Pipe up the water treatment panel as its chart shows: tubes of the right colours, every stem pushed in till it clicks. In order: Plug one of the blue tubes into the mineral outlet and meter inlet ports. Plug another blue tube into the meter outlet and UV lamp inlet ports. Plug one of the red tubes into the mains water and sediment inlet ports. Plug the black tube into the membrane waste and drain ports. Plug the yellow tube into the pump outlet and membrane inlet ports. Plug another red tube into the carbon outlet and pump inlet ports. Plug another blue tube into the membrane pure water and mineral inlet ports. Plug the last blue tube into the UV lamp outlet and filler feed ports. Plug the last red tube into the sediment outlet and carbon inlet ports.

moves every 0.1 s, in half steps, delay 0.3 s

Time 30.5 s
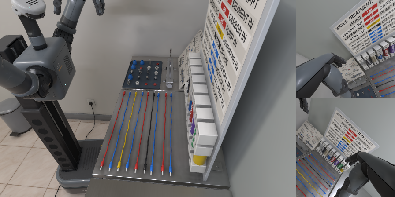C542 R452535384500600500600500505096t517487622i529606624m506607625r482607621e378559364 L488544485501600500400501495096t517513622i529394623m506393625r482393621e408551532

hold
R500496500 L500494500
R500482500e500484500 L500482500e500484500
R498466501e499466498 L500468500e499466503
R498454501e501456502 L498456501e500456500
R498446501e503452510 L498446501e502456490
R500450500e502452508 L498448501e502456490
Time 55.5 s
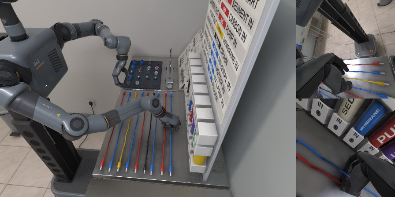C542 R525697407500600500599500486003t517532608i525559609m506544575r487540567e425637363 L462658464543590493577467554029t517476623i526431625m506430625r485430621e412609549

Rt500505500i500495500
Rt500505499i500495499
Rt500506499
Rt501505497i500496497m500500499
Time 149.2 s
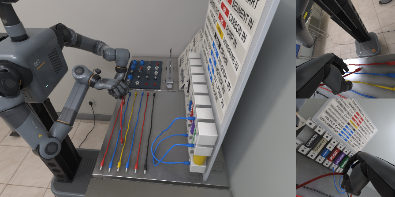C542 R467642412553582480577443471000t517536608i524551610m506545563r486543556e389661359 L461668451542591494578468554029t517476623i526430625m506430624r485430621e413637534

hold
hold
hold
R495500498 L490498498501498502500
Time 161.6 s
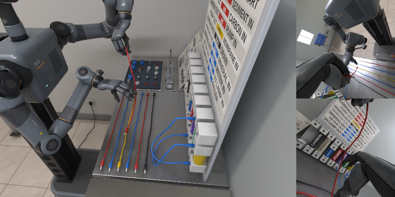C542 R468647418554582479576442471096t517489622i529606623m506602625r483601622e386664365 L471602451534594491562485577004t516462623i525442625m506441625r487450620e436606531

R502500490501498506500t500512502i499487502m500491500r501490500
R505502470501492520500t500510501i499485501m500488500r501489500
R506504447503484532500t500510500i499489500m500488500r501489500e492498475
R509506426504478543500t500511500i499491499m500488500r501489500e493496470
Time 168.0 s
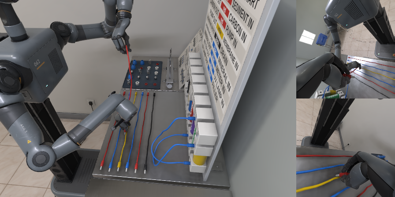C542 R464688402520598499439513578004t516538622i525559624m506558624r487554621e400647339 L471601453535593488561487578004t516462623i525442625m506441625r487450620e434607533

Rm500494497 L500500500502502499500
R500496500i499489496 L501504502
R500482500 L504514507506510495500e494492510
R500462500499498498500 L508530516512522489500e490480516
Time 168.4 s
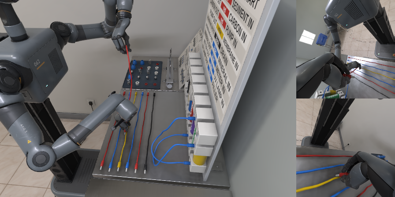C542 R465688402520598499439513578005t516537622i525559624m506558624r487554621e400647339 L471601453535593488561487578004t516462623i525442625m506441625r487450620e434607533

R503454505498492492500 L511544526520534483500e485472523
R506454512497486481500 L515558533525544478500e482472525
R510466520493476470500 L517566536528548476500e481470524
R514484527489466458500 L518570538532550474500e482484521
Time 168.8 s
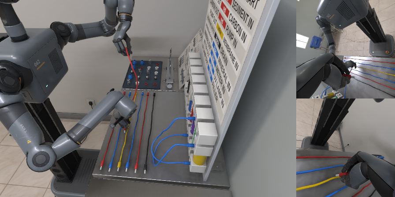C542 R465683402521598499438514577005t516537622i525559624m506558624r487554621e401646338 L473606455540591491569477569004t516462623i525442625m506441625r487450620e433605534

R517496529488462452500 L520570539531552473500e483500515
R517500529490460451500 L520570539529552474500
R517500529490458451500 L518570538530552475500
R517502529489460449500 L518570538531552473500
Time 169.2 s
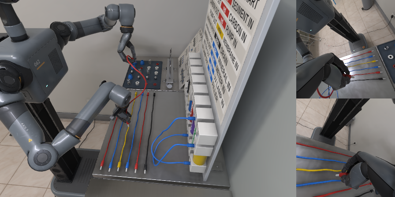C542 R468677407546589500430536562005t516537622i525559624m506558624r487554621e403644337 L477621463554584493581451532004t516462623i525442625m506441625r487450620e429600539

R519502528489460449500 L519570540531550473500
R519502528489460449500 L519570540531550473500
R521504527489460449500e485500492 L520570539529552474500
R521504527488460452500e485502492 L520570539529552474500
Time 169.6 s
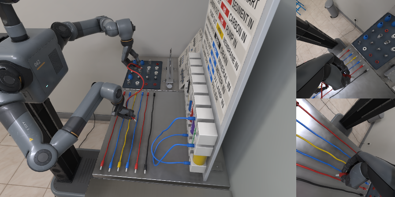C542 R474676414574566512434566536005t516537622i525559624m506558624r487554621e403643335 L482636472566574487573432487004t516462623i525441625m506442625r487450620e424602543

R525504526488460452500e488500490 L521570541531550473500
R528504524489462454500t502518493r500499500 L523568540529550474500
R543504518493468461500 L535558533524544476500
R565504509494478471500 L554544521519532481500
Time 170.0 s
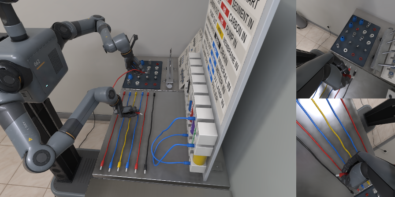C542 R478676420586542530453587514005t517537622i525559624m506558624r487554621e400642333 L487649479572565477550428452004t516462623i525441625m506442625r487450620e416603549

R587506498496488484500 L577528509511520487500
R606504492 L598514498503510494500
R615502487e557476531 L612504489501502497500
R615500487501500502500e555476537 L615500487
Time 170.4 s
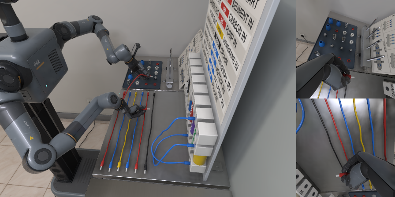C542 R490676425585518550481598498005t516538622i525559624m506558624r487553621e402641333 L497662486574558465516435426004t516462623i525441625m506442625r487450620e411605551

R604500491 L603500485
R589500501 L586506483
R568500514 L565514477
R548502527 L543522475
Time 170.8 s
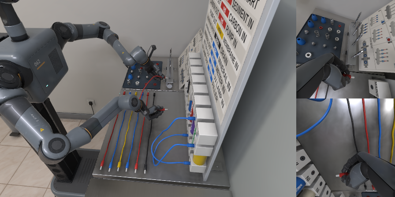C542 R515676423584516551482598498005t515538622i525559624m506558624r487553621e414636339 L521664484573558464513436424004t516462623i525441625m506442625r487450620e422611543

R535502533 L531528473e528502467
R530502536 L524530472e527496470
R526502534 L520526474
R524504528 L518524477
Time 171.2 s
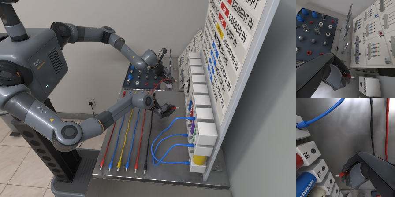C542 R529677427584517551482598498005t515538622i525559624m506558624r487553621e423632349 L533669479573558464513436424004t516462623i525441625m506442625r487450620e431616533

R517500520 L512516485
R507500510 L504508491
R500498504
hold
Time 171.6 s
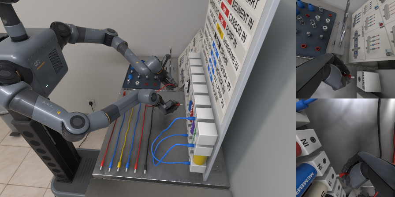C542 R535677434584517551481598499005t515538622i525559624m506558624r487553621e428631359 L538674474574557464513436425004t516462623i525441625m506442625r487450620e436617526

hold
L500500500
hold
hold
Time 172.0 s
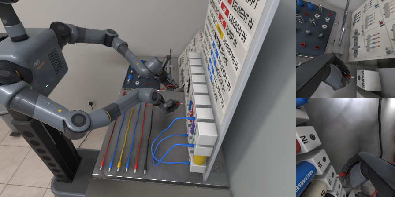C542 R535677435585517551481598499005t515538622i525559624m506558624r487553621e429631361 L538675473574557464513436425004t516462623i525441625m506442625r487450620e437617525

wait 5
R500500500
hold
R500500500 L500500500499500498500
R503502501499502498500 L504502500500500496500
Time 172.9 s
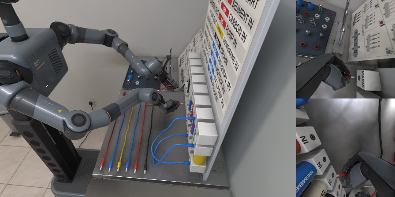C542 R535677435585517551481598499005t515538622i525559624m506558624r487553621e429631361 L538675473574557464513435425004t516462623i525441625m506442625r487450620e437617525

R506502503499506498500 L508504498500500496500
R510506506500512496500 L512506498500498491500
R513506507500514496500 L517508498498498488500
R512506505500510496500 L516508496499500489500
R511502503 L513506495501500493500
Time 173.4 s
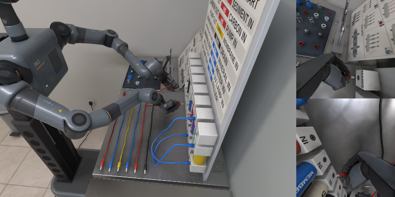C542 R536678435585516550482598499005t515538622i525559624m506558624r487553621e429631362 L539675473575556464512435425004t516462623i525441625m506442625r487450620e437618524

R509504500500502500500 L512502496
R509500500 L510500497
R506500499 L508500498
R504500500 L506500499
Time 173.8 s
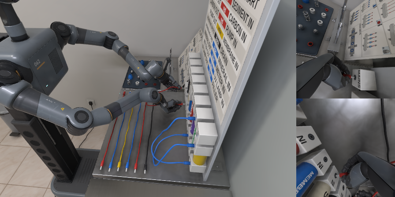C542 R539679436589514543485599500005t515538622i525559624m506558624r487553621e429632367 L543677472579550464508434425004t516462623i525441625m506442625r487450620e437620522

L504500500
hold
hold
R506500499t504521491i499487495m500492497 L506500499t503478491i499515494m500509496
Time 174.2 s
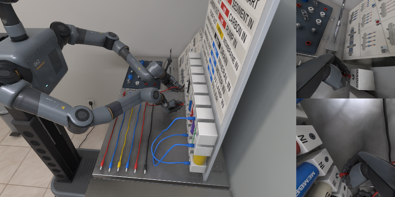C542 R540679436590514542485599500005t515538622i525559624m506559624r487553621e429632368 L544677472579549464507434425004t516462623i525441625m506442625r487450620e438620521

R511500499t505527488i499484493m500491496 L511500499t504472487i498518492m500511495r500501500e506492495
R513500500t506527487i499483493m500490496 L512500498i498519492e507484496
R513500500 L513500500t505472487e509486495
Rt506527487 Lm500512495r500501500e508494494
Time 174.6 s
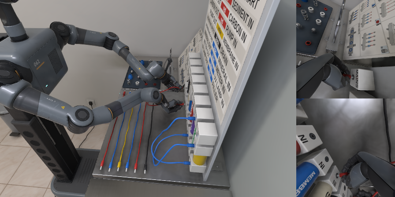C542 R540679436590514542485599500004t515538622i525559624m506559624r487553621e430632369 L544677472579550464508434425004t516462623i525442625m506442625r487450620e438620520

L512500498499500498500
R506500499
Lt506471486r500502499
hold
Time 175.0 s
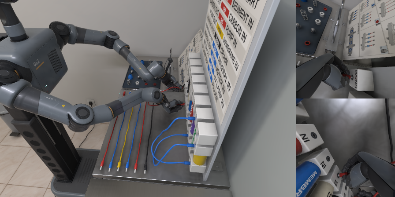C542 R541679436590514542485599500004t515539622i525559624m506559625r487553621e430631370 L545677472579550464508434425003t514462622i524443625m506441625r487451620e439618520

hold
L510498497
L513500495
L521500493
L528498492
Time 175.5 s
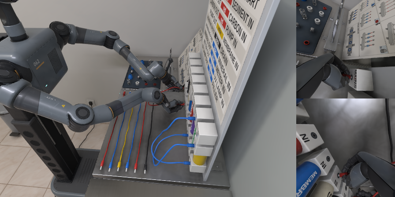C542 R541679436590514542485599500004t514539622i525559624m506559625r487553621e430631370 L546677472579549464507434425003t514461622i524442625m506441625r487453619e440618520

L529500491
L529500491
L526500493
R506504499 L525500492
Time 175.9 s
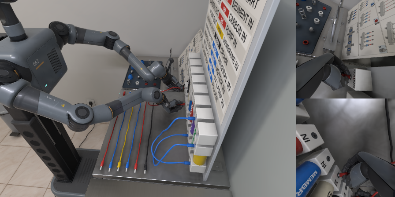C542 R541679436590514542485599500004t515539622i525559624m506559625r487553621e430631370 L547677472579550465508434425002t512460622i524442625m506440626r487453619e440618518

hold
hold
R511504499 L523500492
R515504499 L521500493
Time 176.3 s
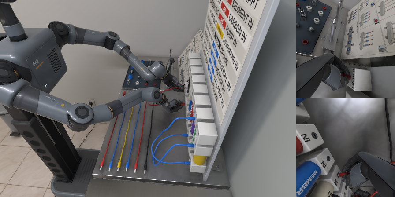C542 R541678436590514542485599500004t515539622i525559624m506559625r487553621e430631370 L548677472579550465509434425002t512461622i524443624m506440626r487453619e441618517

R523504497 L515498494
R529504496 L510498497
R530504498 L506500499
R527502500 L506500499
hold
